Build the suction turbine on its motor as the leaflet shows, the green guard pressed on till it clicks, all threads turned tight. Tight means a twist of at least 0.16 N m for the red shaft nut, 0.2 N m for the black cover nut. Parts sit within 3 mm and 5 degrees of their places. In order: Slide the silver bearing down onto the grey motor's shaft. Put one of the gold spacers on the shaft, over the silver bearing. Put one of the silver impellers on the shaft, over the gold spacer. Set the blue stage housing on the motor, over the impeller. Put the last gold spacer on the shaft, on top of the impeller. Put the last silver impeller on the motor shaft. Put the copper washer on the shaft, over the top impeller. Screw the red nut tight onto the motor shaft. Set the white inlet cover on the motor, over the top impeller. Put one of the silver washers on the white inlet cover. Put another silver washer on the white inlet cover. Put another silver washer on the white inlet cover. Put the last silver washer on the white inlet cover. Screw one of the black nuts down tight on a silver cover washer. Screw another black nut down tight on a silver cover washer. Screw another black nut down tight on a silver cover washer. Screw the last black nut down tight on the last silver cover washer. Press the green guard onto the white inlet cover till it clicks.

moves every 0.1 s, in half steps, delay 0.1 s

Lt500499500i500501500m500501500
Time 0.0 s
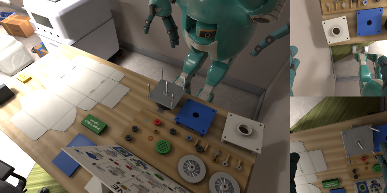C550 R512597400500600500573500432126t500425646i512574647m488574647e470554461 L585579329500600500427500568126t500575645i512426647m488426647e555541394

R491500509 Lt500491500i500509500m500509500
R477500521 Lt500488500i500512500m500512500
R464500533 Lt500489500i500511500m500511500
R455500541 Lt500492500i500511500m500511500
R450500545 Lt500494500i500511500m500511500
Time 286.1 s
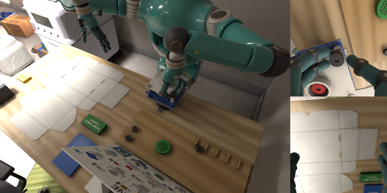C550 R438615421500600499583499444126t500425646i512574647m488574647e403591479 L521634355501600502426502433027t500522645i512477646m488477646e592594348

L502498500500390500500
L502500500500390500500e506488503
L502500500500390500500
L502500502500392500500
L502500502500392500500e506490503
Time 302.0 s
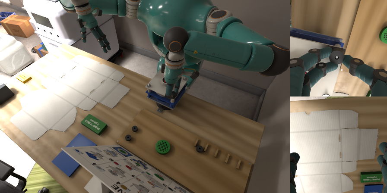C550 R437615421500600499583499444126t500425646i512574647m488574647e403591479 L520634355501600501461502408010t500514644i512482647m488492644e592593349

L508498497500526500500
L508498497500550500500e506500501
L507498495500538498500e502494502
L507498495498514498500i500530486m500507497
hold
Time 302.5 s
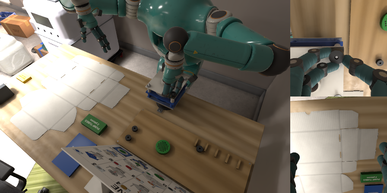C550 R437615421500600499583499444126t500425646i512574647m488574647e403591479 L520634356501600502439502421008t500513644i512481647m488494644e592593349

hold
L507498495500530500500
L507498495500554500500
L507498493500538500500i500532484m500504497
Lm500501499
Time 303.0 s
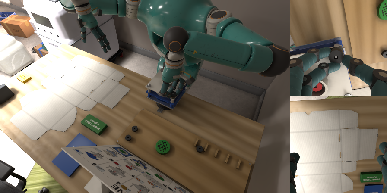C550 R437615421500600499583499444126t500425646i512574647m488574647e403591478 L520634356500600502422502437007t500513644i512480647m488498642e592594349

L507500493498504498500i500533484m500497502
hold
Lt500482491i500526489
Lt500494497i500509497m500499500
Lt500501500i500499500
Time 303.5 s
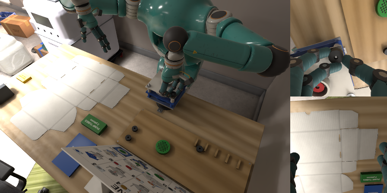C550 R437615421500600499583499444126t500425646i512574647m488574647e403591478 L520634356501600502420502440007t500513644i512480647m488498642e592594348

Lt500502500i500498500m500497500
Lt500503500i500498500m500496500
Lt500504500i500497500m500494501
Lt500511501i500492499m500478504
Lt500509501i500494499m500471505
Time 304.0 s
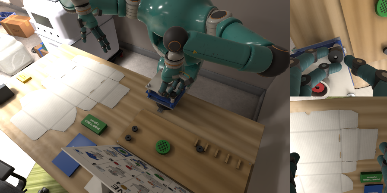C550 R437615421500600499583499444126t500425646i512574647m488574647e403591478 L520634356501600502420501440015t500518644i512475648m488498641e592594348

Lt500507501i500499499m500467506
Lm500465507
L510506497500492500500m500477504
L502500500500454500500m500501501
L500498500500412500500i500501500m500510499
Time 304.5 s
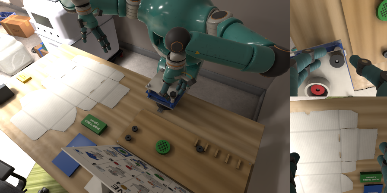C550 R438615421500600499583499444126t500425646i512574647m488574647e403591478 L521634355501600501424502434043t500527645i512472647m488461647e593594349

L502500500500396500500m500511499e506488503
L502500500500396500500
L502500500500396500500m500503500
L502500502500396500500t500496500i500504500m500503500
L502500502500396500500i500505500m500504500e505488503
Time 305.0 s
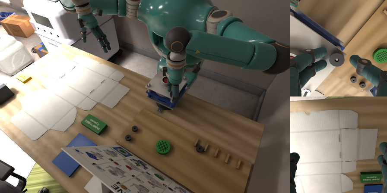C550 R438615421500600499583499444126t500425646i512574647m488574647e403591478 L522634355501600501512501401036t500527645i512473647m488473646e593592349

L502500502500404500500t500496500i500505500m500505500
L500498500500442500500t500496500i500505500m500504500
L500500500500480500500t500496500i500505500m500504500
Lt500496500i500505500m500504500
Lt500496500i500505500m500504500
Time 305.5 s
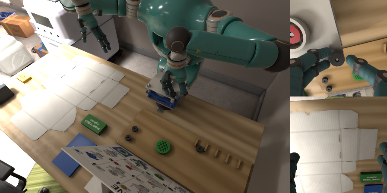C550 R438615421500600499583499444126t500425646i512574647m488574647e403591478 L522634355501600501563500422023t500520645i512481647m488479646e594590350

L500500500500504502500t500496500i500505500m500504500
L500500500500534500500t500496500i500505500m500504500
L500500498500568500500t500501500i500500499m500505500
L498500498500584500500t500496498i500505498m500503499e496504499
L498500498500586500500t500484493i500514494m500511495
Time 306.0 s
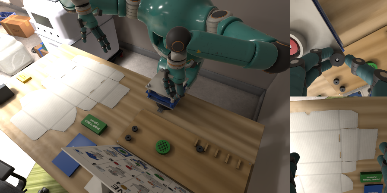C550 R438615421500600499583499444126t500425646i512574647m488574647e403591478 L522634355501600502533501406018t500518646i512483647m488483647e594591349

L498500498500588500500t500474487i500523490m500518492
L498500498500584500500t500473485i500524489m500519491
L500498500500554500500t500474486m500518492
L502498500498520500500i500525489
Lm500516493
